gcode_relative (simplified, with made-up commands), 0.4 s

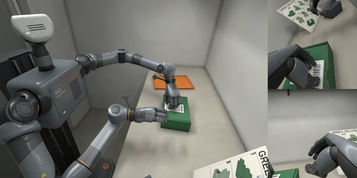R 578 26 1025, 69 52 -50, 72 -44 53, 23, tips 17 27 124, 25 66 125, 6 67 125, -14 66 121. L 626 214 940, -6 -4 -100, -46 89 -1, 30, tips 17 -23 123, 26 -70 125, 6 -69 124, -15 -70 121. Base. Camera 554 -488 1483, -18 83 -53, 98 19 -3

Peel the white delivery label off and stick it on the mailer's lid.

T1 G91 G1 X0.0 Y0.0 Z0.0 A0.0 B0.0 C0.0 S49.6
T1 M100 (thumb) 0.1 -16.4 -0.4
T1 M100 (index) 0.7 15.3 0.2
T1 M100 (middle) 0.0 15.4 0.0
T1 M100 (ring) -0.8 14.9 0.0
T2 G91 G1 X-0.5 Y10.3 Z34.3 A0.1 B-0.6 C1.0 S58.3
T2 M100 (thumb) 0.0 14.9 1.1
T2 M100 (index) 1.2 -15.0 -0.2
T2 M100 (middle) 0.0 -16.5 -0.4
T2 M100 (ring) -0.7 -14.6 0.0
